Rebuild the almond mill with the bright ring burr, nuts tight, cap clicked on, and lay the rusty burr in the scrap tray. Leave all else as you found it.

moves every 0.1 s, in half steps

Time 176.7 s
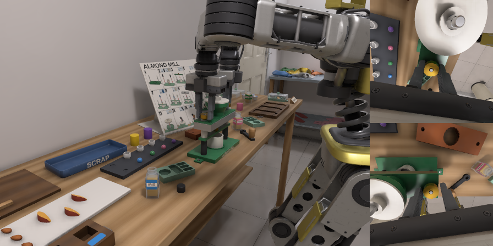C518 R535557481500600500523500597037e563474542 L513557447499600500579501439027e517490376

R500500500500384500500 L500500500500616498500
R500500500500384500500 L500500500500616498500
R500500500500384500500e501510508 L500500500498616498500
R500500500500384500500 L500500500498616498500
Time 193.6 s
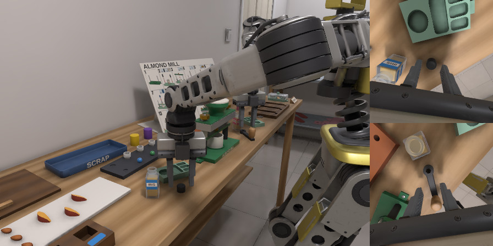C518 R558581497500600500598500522036e573490559 L495587399500600500600500509039e534503345

R500548500e501558508 L500530500e493506509
R500542500e500550504 L500518502
R500530500e500534502
R500518502e502518500
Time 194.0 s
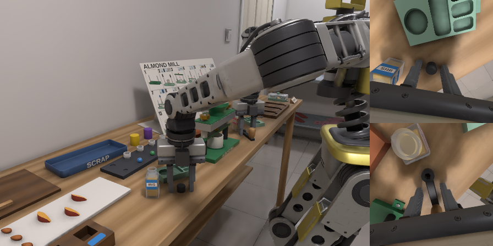C518 R558589497500600500598500522036e573500560 L495590399500600500600500508039e533504346

Re502508500
hold
hold
R502500500500500500464 L500500498500500500461
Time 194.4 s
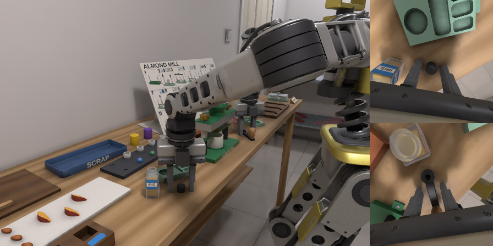C518 R558589498500600500598500522031e573501560 L496590399500600500600500509038e533504346

hold
hold
hold
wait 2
R498482498e509504507 L500480502
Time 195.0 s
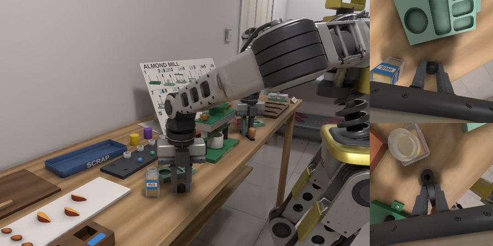C518 R558589498500600500598500522015e573501560 L496590399500600500600500509021e533504346

R498460498e515500511 L500458502
R500438500 L500436502500502500500
R500422500500498500500 L503420506500506500500
R493414493500490500500 L506408526500522500500
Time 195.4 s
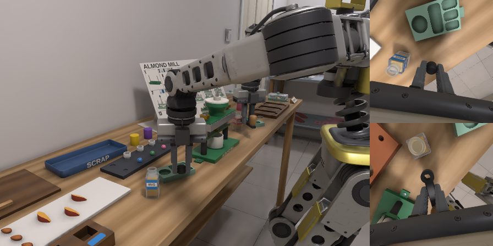C518 R558575497500600500597500523015e577497563 L496574400500600500600500505021e535500343

R484412481500478500500 L510404545500540498500
R470416461500458498500 L511406559500552498500
R457420444500440498500 L512406565500558500500e473458537
R448422436500430500500 L514406569500560500500
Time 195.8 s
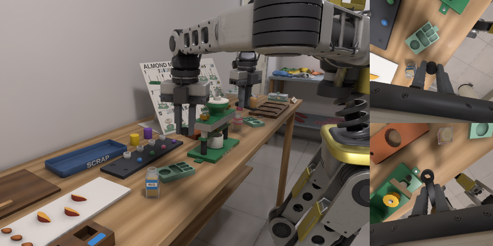C518 R551557488500600500584500555015e572487557 L498554413500600500594500466021e531493348

R446422435500428502500 L516406569500560500500
R448422434500428500500 L514410567500556498500
R448422434500426500500e460468437 L511418559500552498500
R448424436500428500500e466468437 L510440545500540500500
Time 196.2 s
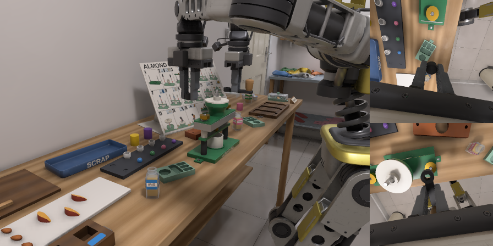C518 R540540474500600500543499590015e562480544 L501535427500600500573500432021e526484358

R452430438498432500500 L507462528500524500500
R461444447498444500500 L501482512502510500500
R470466463500458502500 L500496504
R482496480500476502500 L500502500500500500500
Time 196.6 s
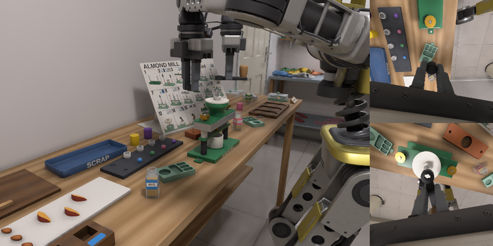C518 R532530464500600500507500600015e557476532 L502532429500600500568500426021e525482361

R493520495
R498522500
hold
hold
hold
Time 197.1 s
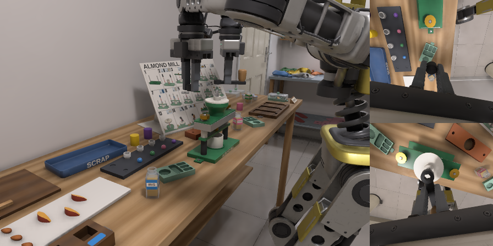C518 R532533463500600500506500600015e556478531 L502532429500600500568500426021e525482361

R500510500
R500520500
R500524500
R500522500
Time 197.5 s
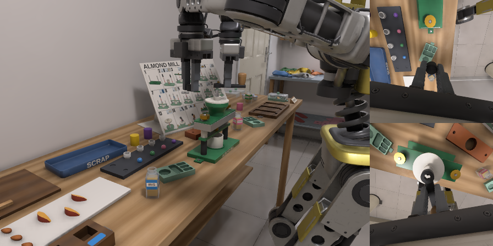C518 R532536463500600500506500600015e555479532 L502532429500600500568500426021e525482361

R500522500
R500520500
R500516500
R500512500
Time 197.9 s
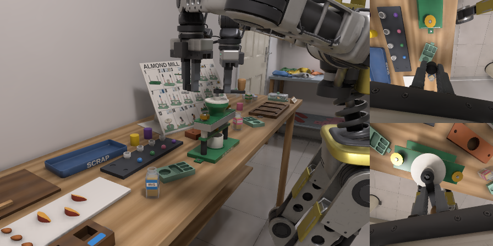C518 R532541463500600500506500600015e555481532 L502532429500600500568500426021e525482361

R500508500
hold
hold
hold
R500504500
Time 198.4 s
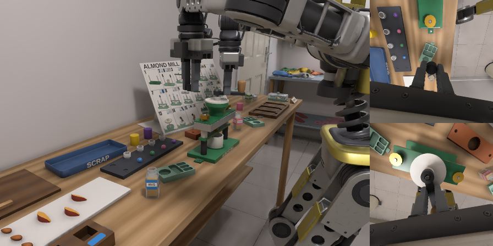C518 R532542463500600500506500600015e554482532 L502532429500600500568500426021e525482361

R500508500
hold
R500502500500498500519
hold
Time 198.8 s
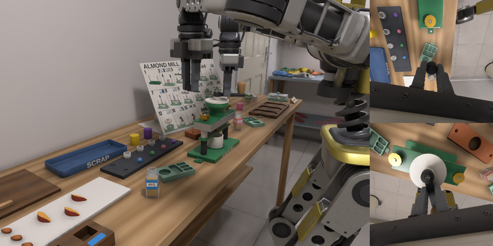C518 R532543463500600500505500600027e554482532 L502532429500600500568500426021e525482361

R500500500500500500500
hold
R500496500
R500482500
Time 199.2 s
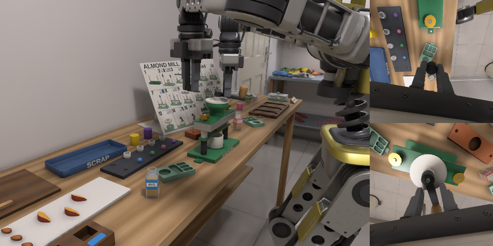C518 R532543463500600500505500600034e554482532 L502532429500600500568500426021e525482361

R500466500 L502500502
R502452504 L509498513
R507444509 L519498528
R523454532 L535496553
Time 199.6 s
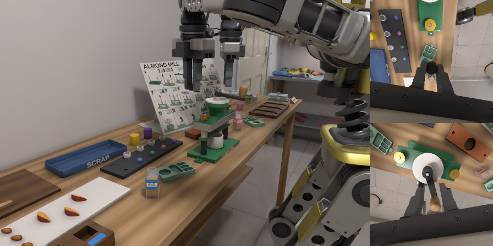C518 R532533464500600500505500600034e556478532 L504532432500600500568500426021e524482363

R544472558 L547494574e481478558
R557484573 L556492587e481474572
R559488579 L559492591e483476580
R559488579 L556494587
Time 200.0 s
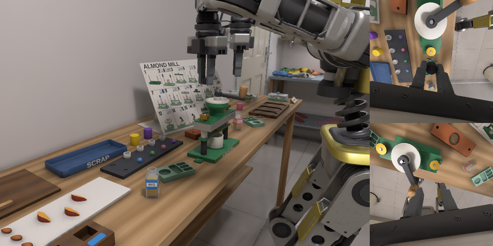C518 R541529476499600500505500600034e566476547 L513531447500600499568499426021e520477378

R559488579 L552494582
R559488577 L540494561
R557490573 L526496540
R544492558 L512498519
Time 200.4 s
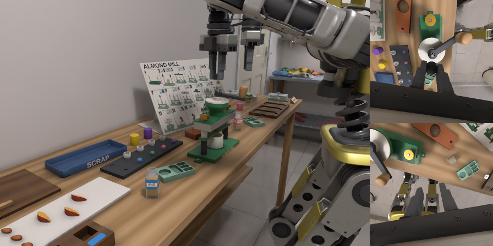C518 R555526495499600500505500600034e582479562 L523529463500600500568500426021e518475391

R530494539e549502530
R514496519
hold
hold
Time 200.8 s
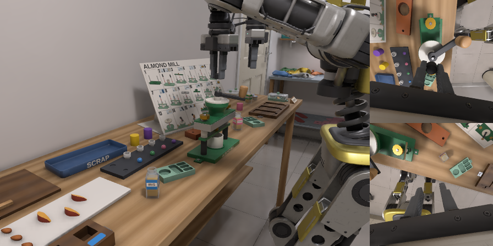C518 R559525501500600500505500600034e588479566 L524529464500600500568500426021e518475392

R500500500
L500502500
L502512500
L504526500
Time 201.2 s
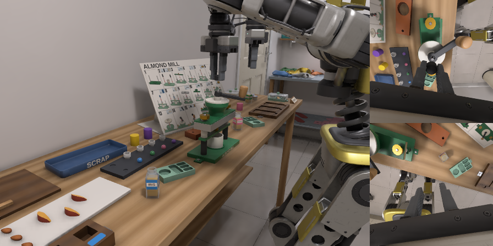C518 R559525501500600500505500600034e588479566 L524530464500600500568500426021e518475392

L506536499
L506538501
L504530502
L500520500
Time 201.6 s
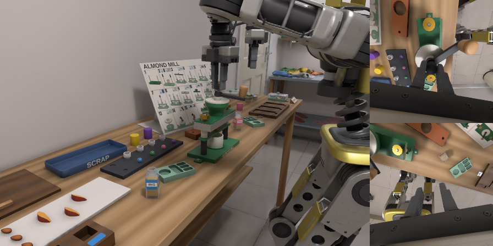C518 R559525501500600500505500600034e588479566 L525538464500600500568500426021e517478393

L500510500
hold
L500500500
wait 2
L500504500
L500510500
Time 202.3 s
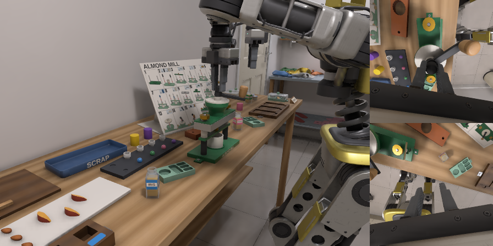C518 R559525501500600500505500600034e588479566 L525539464500600500568500426021e517479393

L500516500
L500516500
L500522498
L502526498
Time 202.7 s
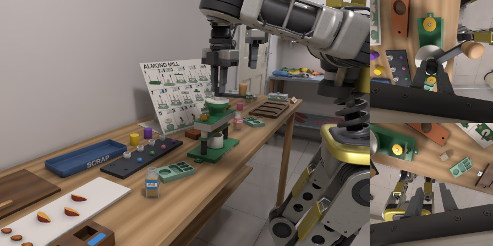C518 R560525500500600500505500600034e588479566 L525540464499600501568501426021e516480393

L502526498
L502522498
L502514498
L502502498
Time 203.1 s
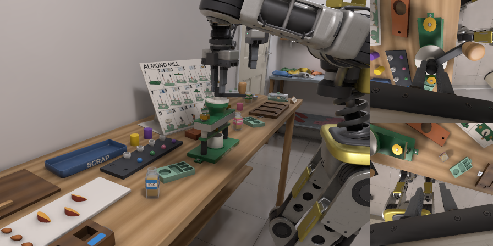C518 R560525500500600500505500600034e588479566 L525540464499600501568501426021e516480393

R498500500 L502492498
L502482498
L502482498
hold
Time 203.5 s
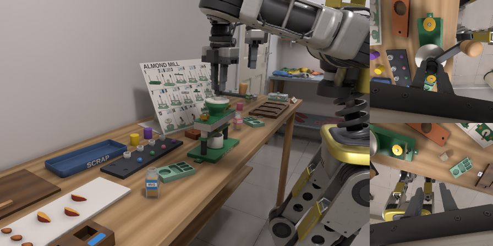C518 R559525501500600500505500600034e588479566 L525538464500600500568501426021e517479392

hold
hold
L502506500
L502512500
hold
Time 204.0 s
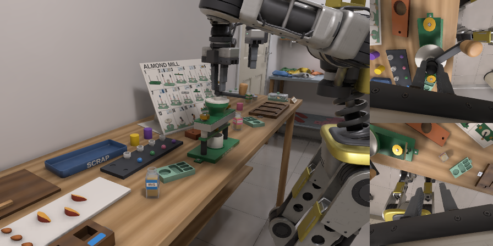C518 R559525500500600500505500600034e588479566 L525539464500600500568501426021e517479392

L500504498498500498515
hold
L500500500500500500500
L500500500e504490500
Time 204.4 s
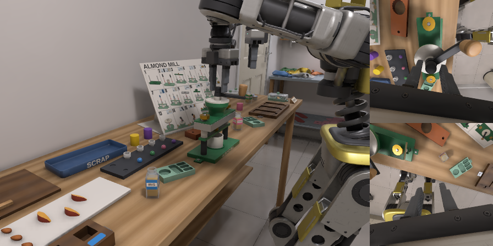C518 R559525500500600500505500600034e588479566 L525539464500600500568500426036e517480392

L500498500e504490500
L500482500
L500464500
L498448496
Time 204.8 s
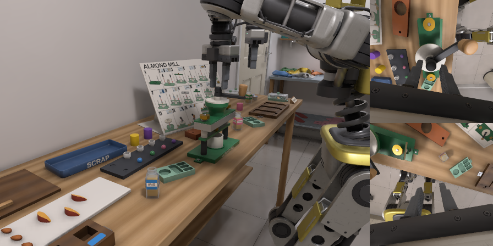C518 R559525501500600500505500600034e588479566 L525536464500600500568500426036e517477392

L495440486
L486454457
L475474426
L467488407
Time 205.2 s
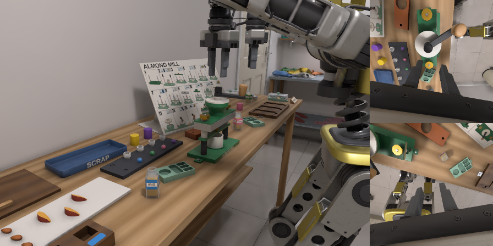C518 R559525501500600500505500600034e588479566 L522526455500600500568500426036e519474383

L465490403
L465490403e528510409
L465490405
L467492403
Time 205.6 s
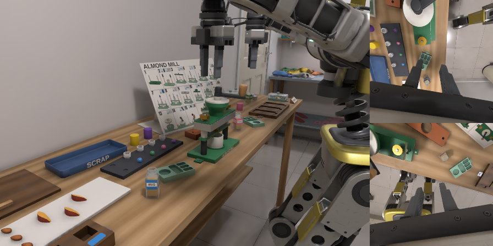C518 R559525500500600500505500600034e588479566 L515524434500600501568501426036e525477363

L468492409
L473494428
L483494451
L492498475
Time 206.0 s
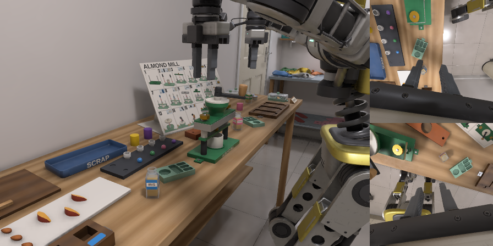C518 R559525500500600500505500600034e588479566 L509522418500600500568500426036e532482351

hold
hold
hold
hold
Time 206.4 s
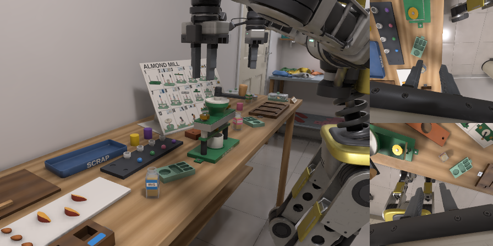C518 R559525501500600500505500600034e588479566 L509522417500600500568500426036e532482350

B500500499
B500500493
B500500482
B500500468
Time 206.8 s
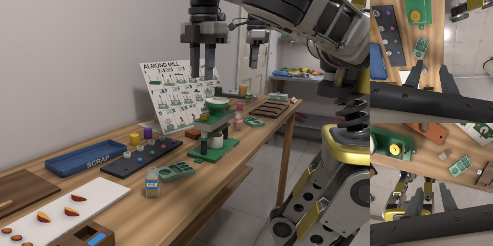C518 R561525502500600500509500600034e591479567 L508523421500600500565500424036e530482352

B500500456
R502500502 L500500502 B500500445
L500500502 B500500437
B500500430
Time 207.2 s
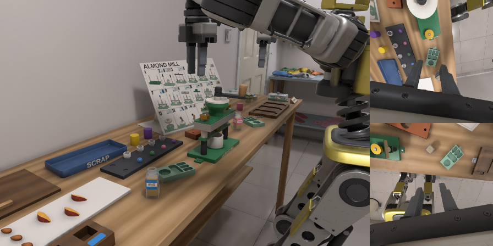C518 R572525511500600500526500597034e611479569 L506523440500600500551500414036e516482367

L500500502 B500500426
L500500502500502500500 B500500423
B500500424
B500500427
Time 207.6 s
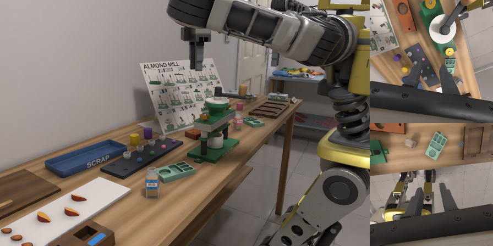C518 R588525519500600500547500588034e639479567 L507523466500600500529500404036e501482392

R500500500 B500500432
B500500439
B500500448
L500500498 B500500459
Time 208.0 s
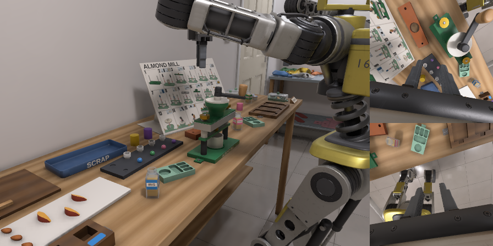C518 R601525523500600500562500579034e661479561 L513523484500600500512500401036e493482414

B500500472
L498500498500498500500 B500500485
R498500500 L498500498
L498500498
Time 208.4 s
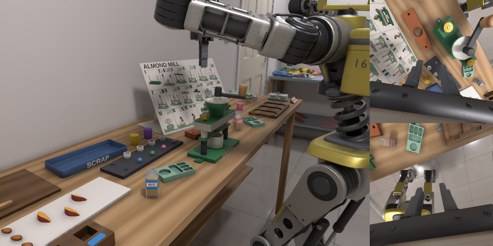C518 R604525524500600500565500576034e667479558 L514523488500600500509500400036e492482421

hold
hold
R500500500
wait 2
L503514506500496500503
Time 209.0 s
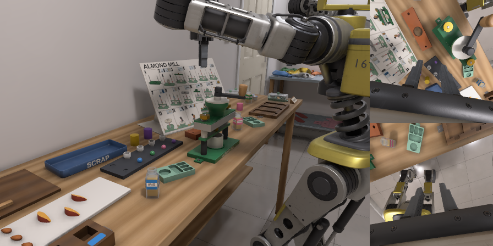C518 R604525524500600500565500576034e667479558 L514523488500600500510500400037e492482421

L507530513500488500511
L514556525500478500500
L519578536500472500508
L522592542500466500500
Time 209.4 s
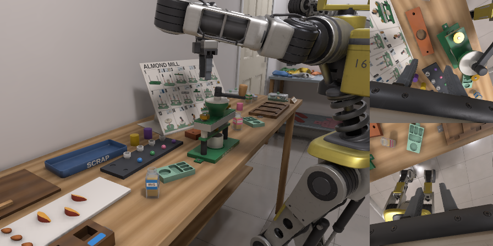C518 R604525524500600500565500576034e667479558 L517536494500600500526500404055e491485426

L522596544500464500508
L522596544500464500500e503524554
L522596544502464500509
L522596544502462500500
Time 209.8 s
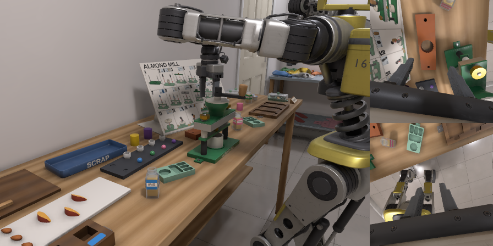C518 R604525524500600500565500576034e667479558 L522557504500600500552500414072e491491438

L522596544502464500506
L520594540500468500500
L517590535500472500500
L510570521502482500500
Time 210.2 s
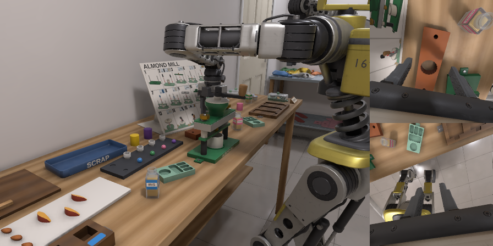C518 R604525524500600500565500576034e667479558 L525575511500600499568499427078e494501449

L503546506
L500522500
hold
hold
hold
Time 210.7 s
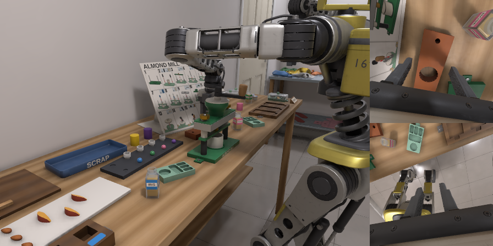C518 R604525524500600500565500576034e667479558 L526581512500600500571500429078e495504451

hold
hold
L500514500
L500528500500500502500
L500534498e505510510
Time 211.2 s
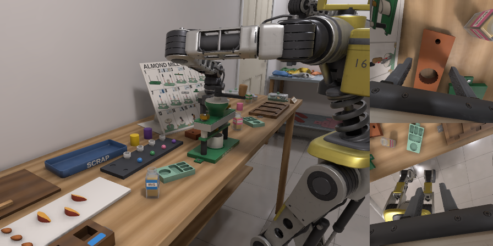C518 R604525524500600500565500576034e667479558 L526583512500600500570500429078e495505451

L500530500
L500518500
hold
hold
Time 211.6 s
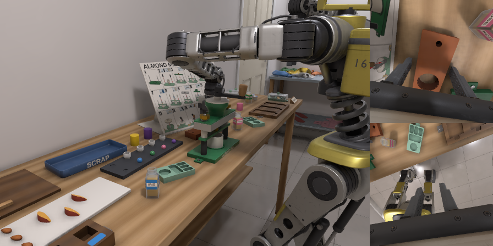C518 R604525524500600500565500576034e667479558 L526588512500600500571500429078e496507452

hold
L500500500500500500460
L500500500500500500460
L500500500500500500460
L500500500500500500490
L500500500500500500490
L500500500500500500490
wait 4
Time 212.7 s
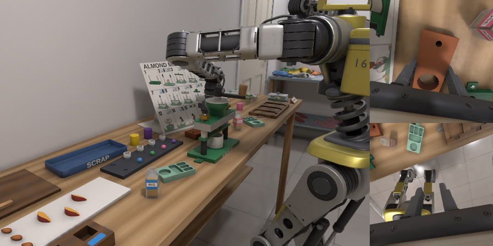C518 R604525524500600500565500576034e667479558 L526588512500600500571500429058e496507452

L500484500
L500464500
L500434502
L500412500
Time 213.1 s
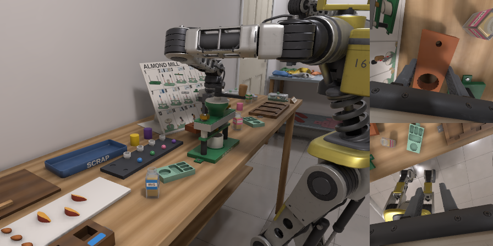C518 R604525524500600500565500576034e667479558 L526579512500600501571501429058e495503451

L500402502
L500404502
L500406500
L500410500e501454492
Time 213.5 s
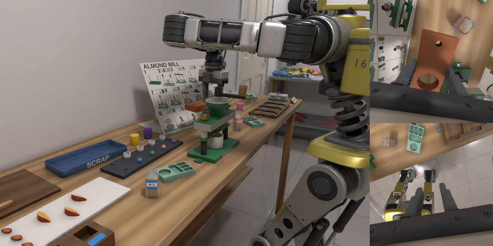C518 R604525524500600500565500576034e667479558 L526559512500600501571500429058e494494448

L500430500
L500452500
L500474500
hold
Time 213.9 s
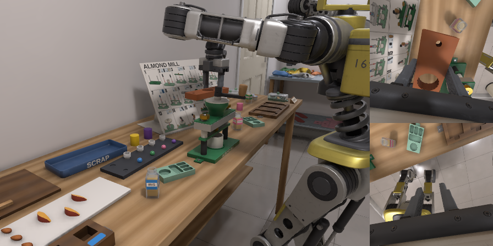C518 R604525524500600500565500576034e667479558 L526550512500600501570501429058e494489447

hold
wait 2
L483500488
L462504475498498500500
L432508456
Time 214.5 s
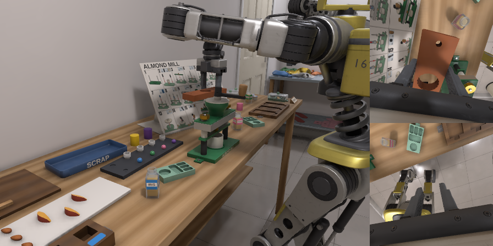C518 R604525524500600500565500576034e667479558 L522551510500600500571500429058e493490444

L410510442498496502500
L399510433
L397510433498496500500e490508413
L397512433e496506416
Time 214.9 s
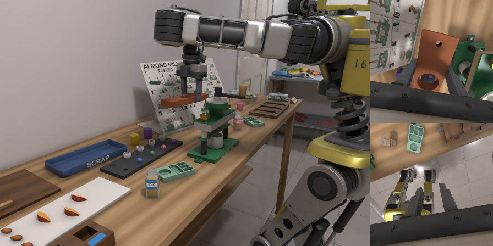C518 R604525524500600500565500576034e667479558 L502554496500600500572500431058e490493425

L396512435500496502500
L398510435
L398510435498496502500
L397512433
